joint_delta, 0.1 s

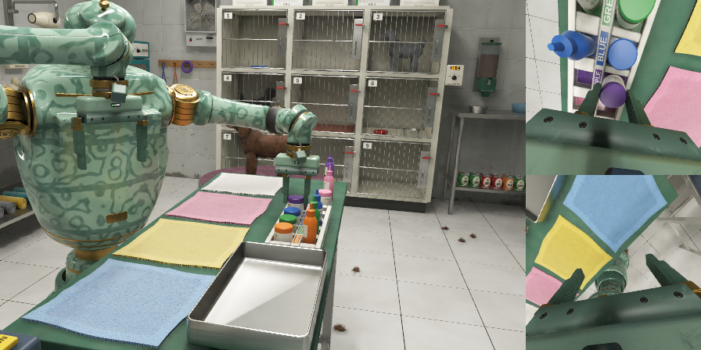R joints 133 35 -100 108 -99 110 -145, 453 -131 237, 0 0 -100, 0 -100 0, 110. L joints 75 69 -60 110 123 -118 23, 471 368 68, 1 -2 -100, -82 -58 0, 44. Torso joints 238. Base. Camera 1302 -501 430, -72 65 -24, 66 75 3

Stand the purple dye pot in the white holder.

L492499500500490509495496 B500500500
